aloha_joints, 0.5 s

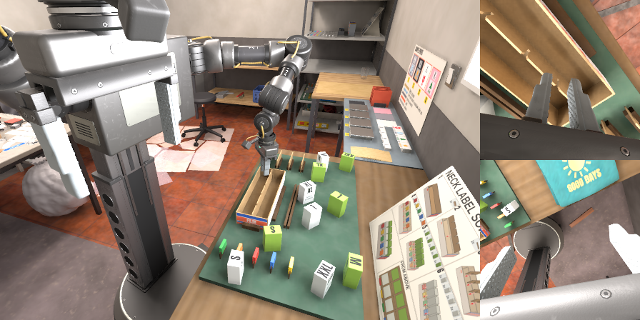R joints 148 27 -140 83 -84 50 125, 520 -362 513, 0 0 -100, 0 -100 0, 110. L joints 95 38 -125 129 -62 -16 44, 379 263 97, 1 0 -100, -74 67 -1, 20. Torso joints 799. Base. Camera 746 -505 648, -46 73 -51, 85 52 -1
[1.657, 0.656, -2.178, 2.252, -1.077, -0.287, 0.769, 0.18, 2.578, 0.476, -2.444, 1.448, -1.466, 0.873, 2.189, 1.00, 0.799, 0.000, 0.000, 0.000]

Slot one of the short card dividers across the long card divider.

[1.628, 0.938, -2.159, 2.317, -1.134, -0.333, -0.450, 0.18, 2.576, 0.478, -2.440, 1.449, -1.469, 0.869, 2.190, 1.00, 0.799, 0.000, 0.000, 0.000]
